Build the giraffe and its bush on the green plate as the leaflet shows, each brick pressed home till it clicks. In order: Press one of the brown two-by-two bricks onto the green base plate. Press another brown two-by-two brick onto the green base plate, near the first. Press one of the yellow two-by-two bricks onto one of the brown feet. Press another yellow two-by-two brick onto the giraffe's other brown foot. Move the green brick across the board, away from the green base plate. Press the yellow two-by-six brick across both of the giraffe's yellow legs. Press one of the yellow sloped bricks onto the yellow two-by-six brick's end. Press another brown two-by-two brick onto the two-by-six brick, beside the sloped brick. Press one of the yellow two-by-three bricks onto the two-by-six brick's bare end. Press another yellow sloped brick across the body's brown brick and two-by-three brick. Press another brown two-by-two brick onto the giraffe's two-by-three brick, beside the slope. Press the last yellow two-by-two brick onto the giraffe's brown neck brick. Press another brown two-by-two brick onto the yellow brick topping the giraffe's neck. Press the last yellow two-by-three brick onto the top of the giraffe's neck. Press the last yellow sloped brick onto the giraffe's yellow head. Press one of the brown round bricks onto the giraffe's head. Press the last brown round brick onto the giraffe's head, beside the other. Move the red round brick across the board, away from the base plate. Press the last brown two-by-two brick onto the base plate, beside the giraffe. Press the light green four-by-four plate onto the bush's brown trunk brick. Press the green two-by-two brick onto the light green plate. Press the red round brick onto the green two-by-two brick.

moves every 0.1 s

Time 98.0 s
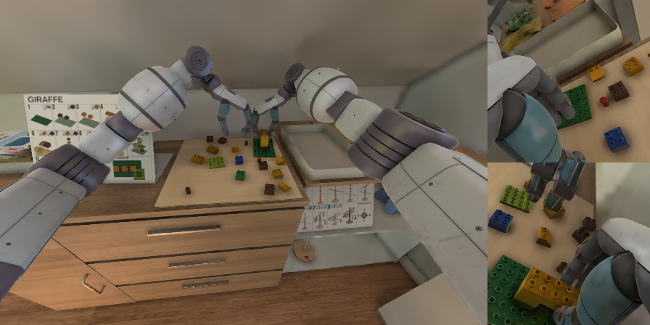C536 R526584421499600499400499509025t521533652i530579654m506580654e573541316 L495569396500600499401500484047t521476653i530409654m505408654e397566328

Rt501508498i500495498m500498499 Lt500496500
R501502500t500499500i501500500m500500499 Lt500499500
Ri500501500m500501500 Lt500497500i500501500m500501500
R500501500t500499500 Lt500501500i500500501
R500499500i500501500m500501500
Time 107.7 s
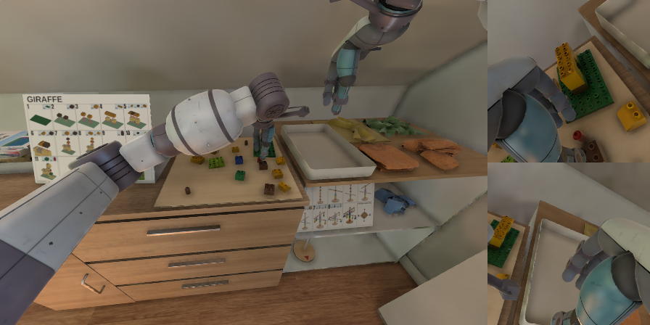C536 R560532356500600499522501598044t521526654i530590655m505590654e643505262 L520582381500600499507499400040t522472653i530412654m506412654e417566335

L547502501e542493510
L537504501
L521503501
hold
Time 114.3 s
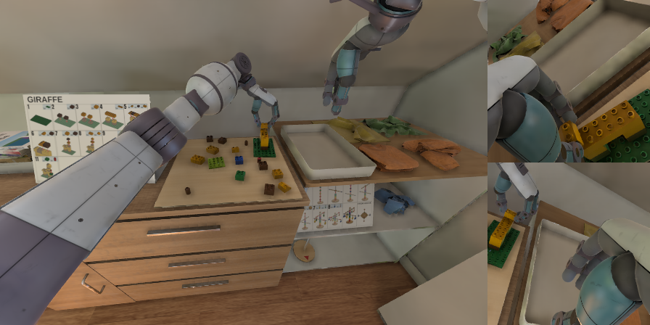C536 R560532356500600499522501598044t521526654i530590655m505590654e644505262 L528575428503600501400503509025t522465653i529419654m506419654e448549340

hold
hold
hold
L500502501
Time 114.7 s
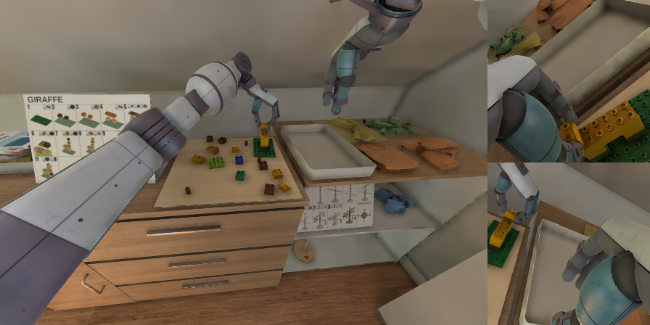C536 R560532356500600499522501598044t521526654i530590655m505590654e644506262 L528575428502600501400502509025t522465653i529419654m506419654e448548341

L499504501500501500500
L499505500
L500505500
L500504500
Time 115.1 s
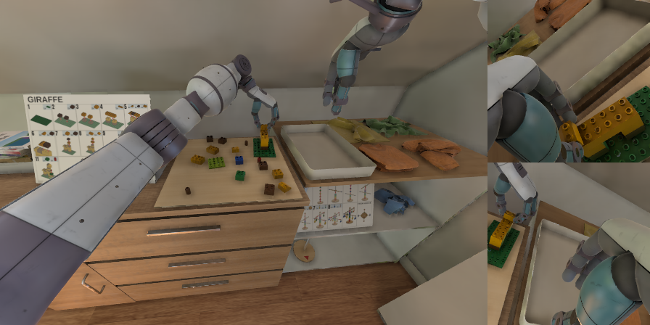C536 R560532356500600499522501598044t521526654i530590655m505590654e644506262 L527577428502600501400502510025t522465653i529419654m506419654e448549341

L500502499
hold
L501501500499500500500
hold
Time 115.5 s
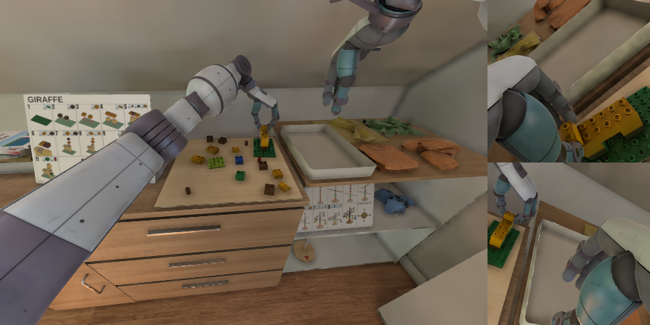C536 R560532356500600499522501598044t521526654i530590655m505590654e644506262 L528577428502600500400502510025t522465653i529419654m506419654e448550341

L501501501
L500501502
L499501501
hold
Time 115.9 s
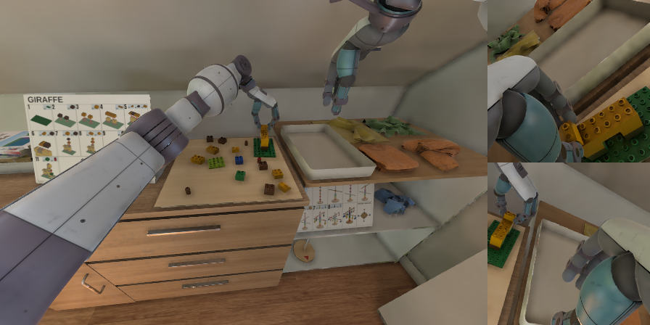C536 R560532356500600499522501598044t521526654i530590655m505590654e644506262 L527577428502600500400502510025t522464653i529419654m506419654e449549341

L498501500
L499501499
hold
L501501499
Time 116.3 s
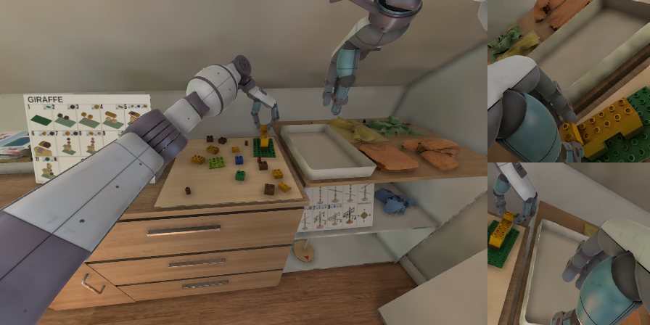C536 R560532356500600499522501598044t521526654i530590655m505590654e644506262 L527577428502600500400502510025t522465653i529419654m506419654e448549341

L501502500
L501503501
L501505501
L500507501
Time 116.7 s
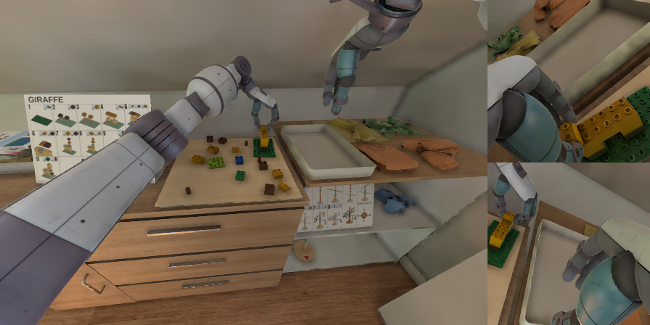C536 R560532356500600499522501598044t521526654i530590655m505590654e644506262 L527578428502600500400502510025t522465653i529419654m506419654e448550341

L500508501
L500508500
L501510501
L501512501
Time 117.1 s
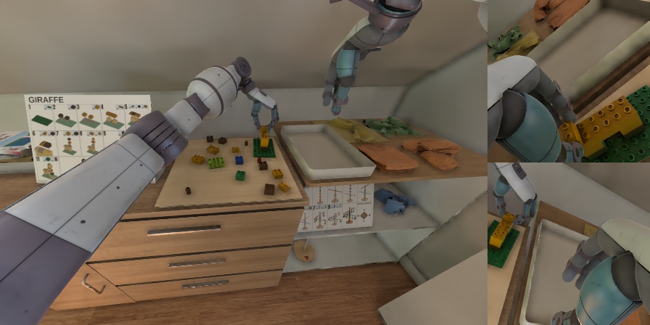C536 R560532356500600499522501598044t521526654i530590655m505590654e644506262 L527578429503600501400503509025t522465653i529419654m506419654e448550341

L500501501
hold
hold
hold
